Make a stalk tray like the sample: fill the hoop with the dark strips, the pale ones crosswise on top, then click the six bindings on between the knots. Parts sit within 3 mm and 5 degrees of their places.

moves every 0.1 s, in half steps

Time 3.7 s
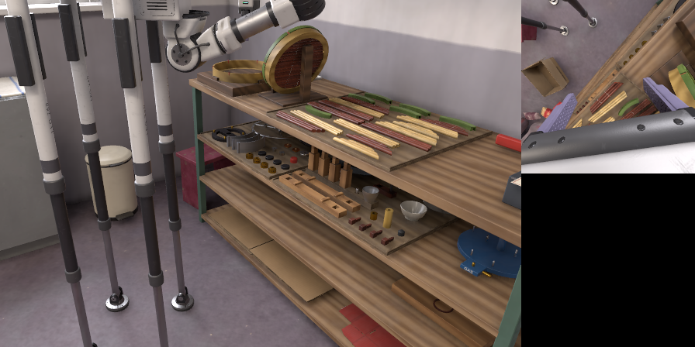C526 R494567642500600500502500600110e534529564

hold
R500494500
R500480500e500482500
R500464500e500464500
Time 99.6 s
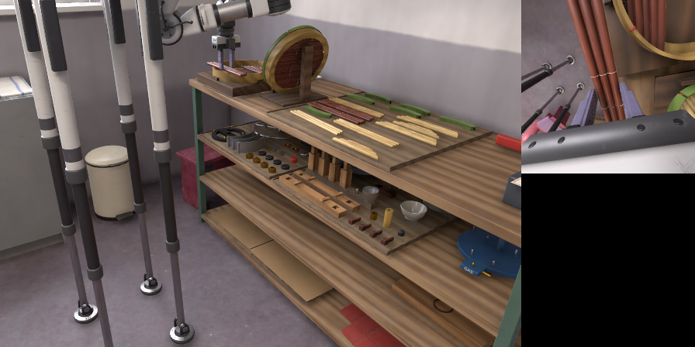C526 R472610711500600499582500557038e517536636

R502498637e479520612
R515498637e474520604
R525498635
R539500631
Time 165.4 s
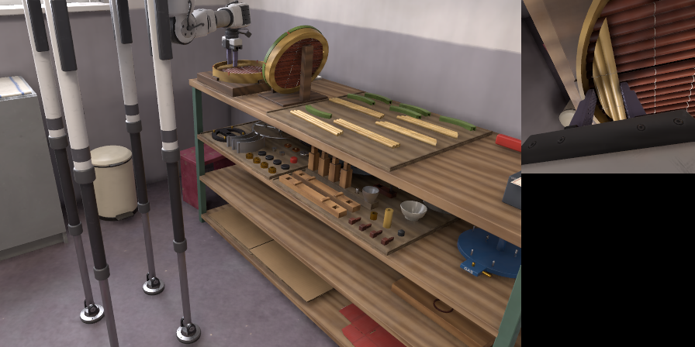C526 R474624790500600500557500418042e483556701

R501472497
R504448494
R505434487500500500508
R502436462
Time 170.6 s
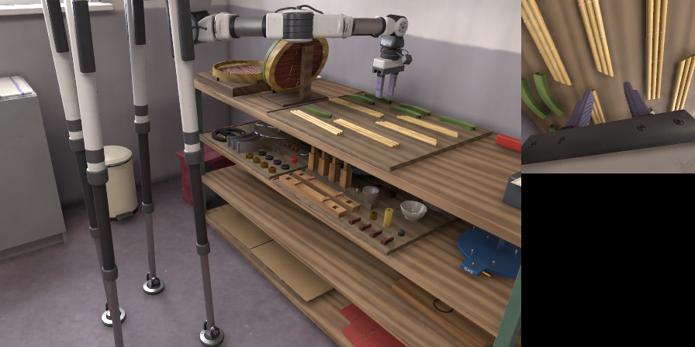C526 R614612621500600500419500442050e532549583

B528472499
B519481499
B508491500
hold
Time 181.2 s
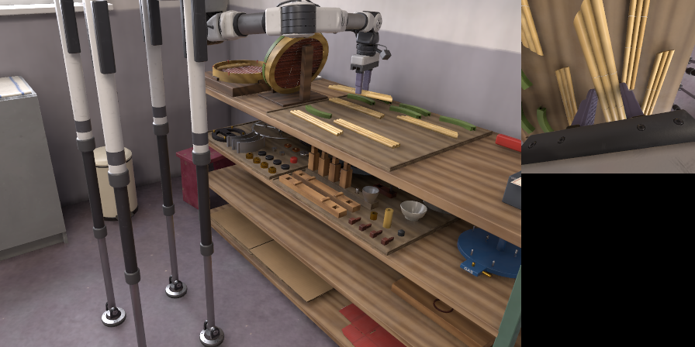C526 R592610626501600500433501426038e530542561

R411504545e489496489
R438510532
R463514520
R482512509
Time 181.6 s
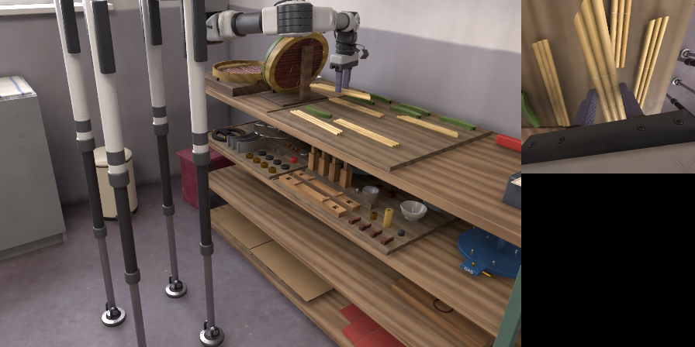C526 R578611633501600500433501426038e528541559

hold
hold
hold
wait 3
R503500501498500501500
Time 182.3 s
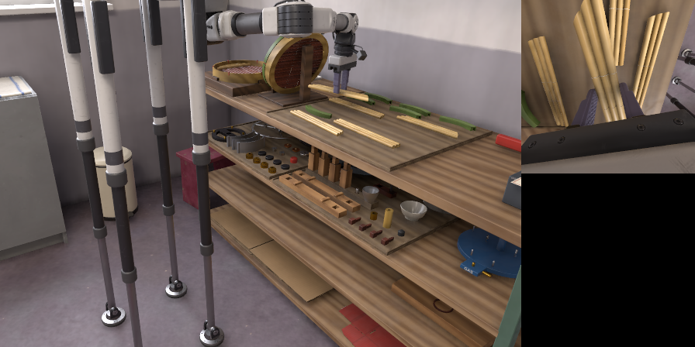C526 R577612634500600500433501426038e528542559

hold
R500500500
hold
hold
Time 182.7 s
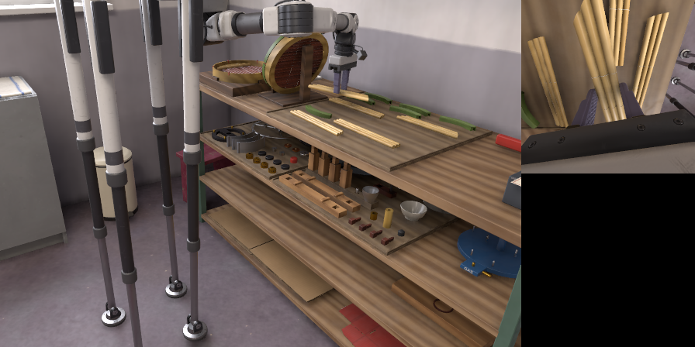C526 R578612634500600500433500426038e529541560

B498502500
B491509500
B481519500
B471529500
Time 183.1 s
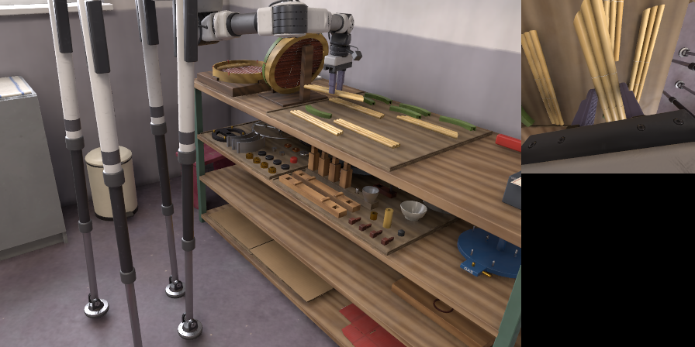C526 R571612635500600500433500426038e524541560

B465535500
B464536500
B466534500
B472528500
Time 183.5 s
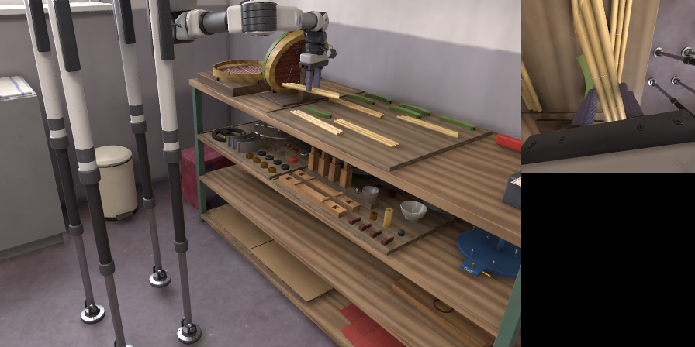C526 R551612638500600500433500426038e504541564

B480520500
B490510500
hold
hold
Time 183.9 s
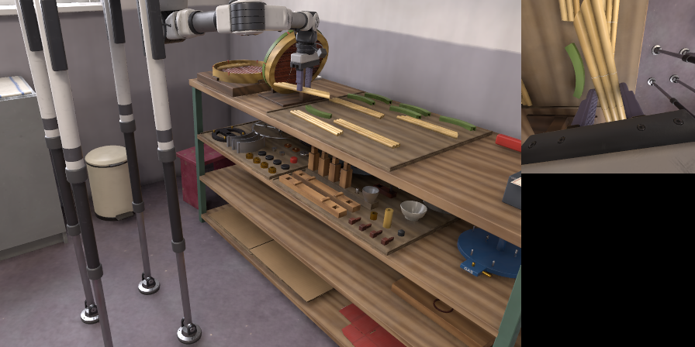C526 R546612639500600500433500426038e497541565

hold
hold
hold
hold
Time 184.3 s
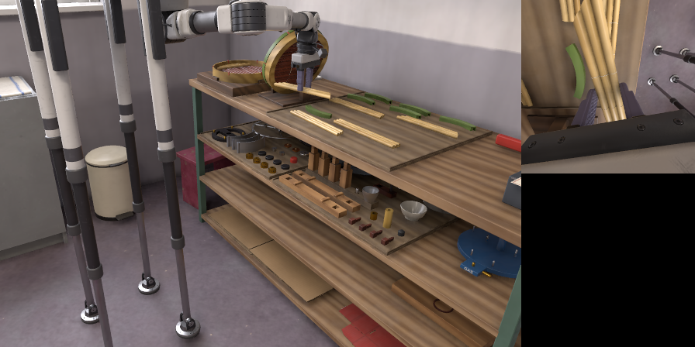C526 R546612639500600500433500426038e497541565

R479494496
R453486496
R419478503
R393478518
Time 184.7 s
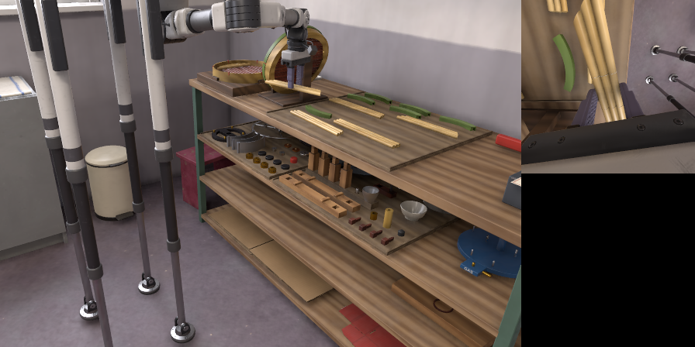C526 R534609639501600500433500426038e493539561

R379478537
R376478551
R380478567
R387480577e537482543
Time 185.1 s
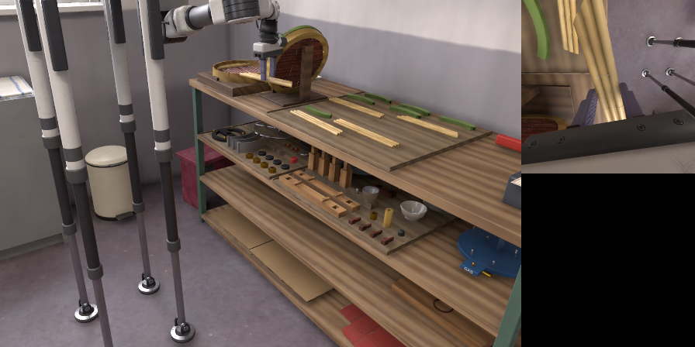C526 R510604650501600500433501426038e492533562

R393482587
R400484593
R407486599
R412488607
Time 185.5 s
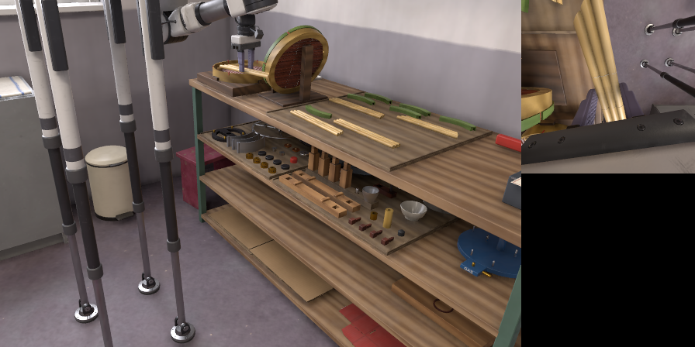C526 R493601667501600500433500426038e504528579

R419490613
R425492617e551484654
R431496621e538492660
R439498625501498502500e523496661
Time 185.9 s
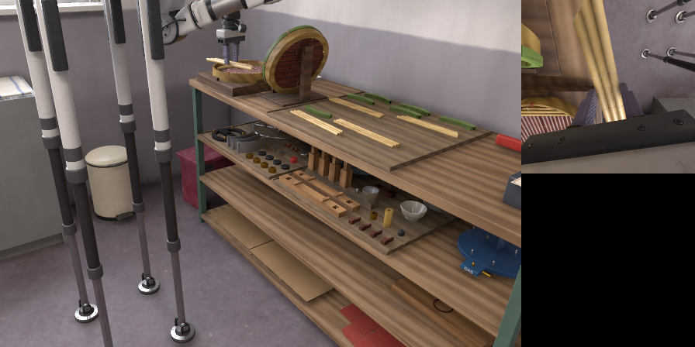C526 R478600690500600500433500426038e514524610

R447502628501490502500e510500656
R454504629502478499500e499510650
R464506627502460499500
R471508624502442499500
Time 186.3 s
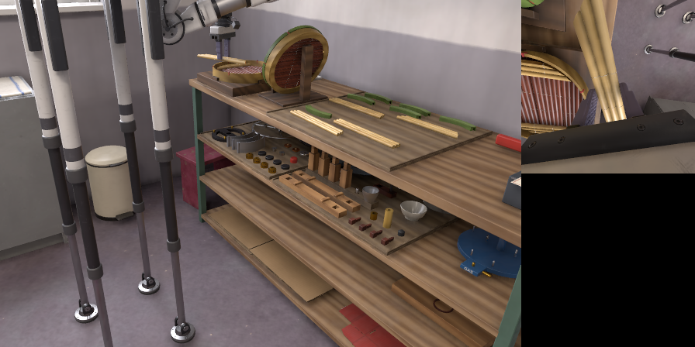C526 R467601719500600499449499414038e514525641

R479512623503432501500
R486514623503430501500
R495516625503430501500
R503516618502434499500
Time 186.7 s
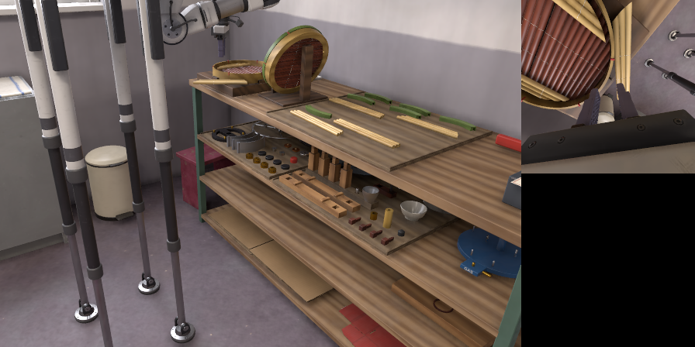C526 R465604744499600499495499400029e509533663

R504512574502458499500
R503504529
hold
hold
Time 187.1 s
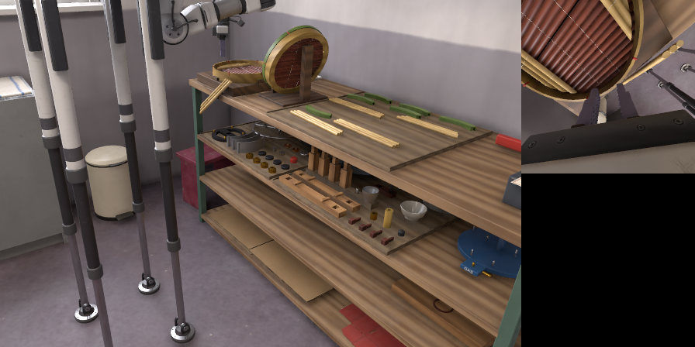C526 R465605750500600500507500400029e505536671

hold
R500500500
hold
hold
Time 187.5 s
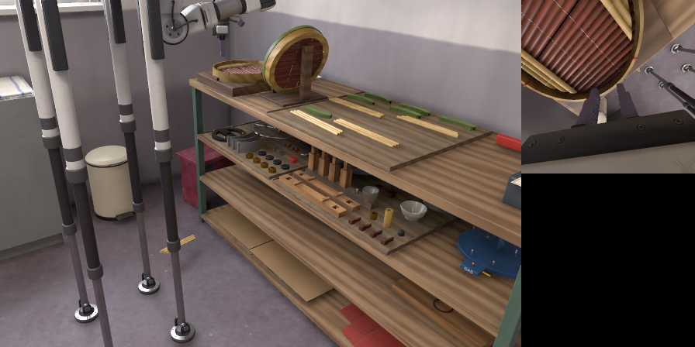C526 R465605750500600500507500400029e506536671

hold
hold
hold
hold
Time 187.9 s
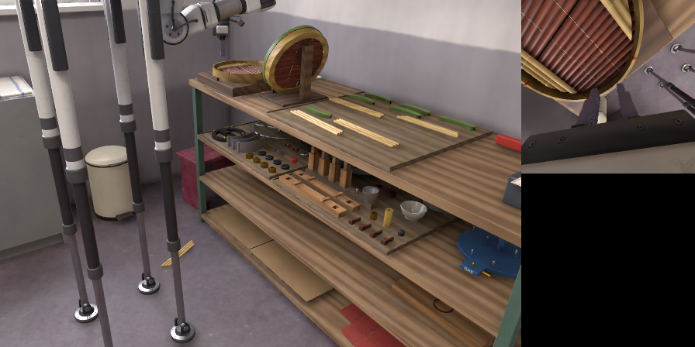C526 R465605750500600500507500400029e506536671

hold
R497500499500500500521
R488502487
R474502469
